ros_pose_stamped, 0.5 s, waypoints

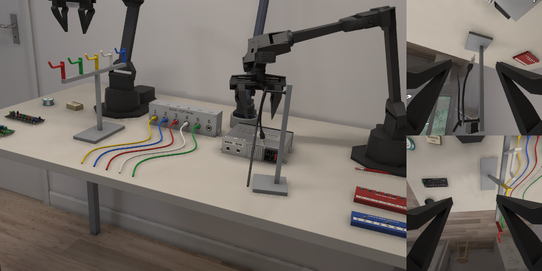R 300 -470 1122, 0 1 -100, 0 100 1, 66. L 292 123 953, 56 31 -77, -49 87 0, 66. Camera 1262 355 1268, -86 -35 -36, -39 92 5
right_pose: {position: {x: 0.3001, y: -0.4700, z: 1.1221}, orientation: {x: 0.002, y: 1.000, z: 0.005, w: 0.002}}
right_gripper: {position: 0.0660}
left_pose: {position: {x: 0.2918, y: 0.1234, z: 0.9526}, orientation: {x: -0.238, y: 0.910, z: 0.085, w: 0.329}}
left_gripper: {position: 0.0660}

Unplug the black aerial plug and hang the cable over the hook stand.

right_pose: {position: {x: 0.3001, y: -0.4700, z: 1.1221}, orientation: {x: 0.002, y: 1.000, z: 0.005, w: 0.004}}
left_pose: {position: {x: 0.2876, y: 0.1214, z: 0.9576}, orientation: {x: -0.240, y: 0.912, z: 0.084, w: 0.322}}
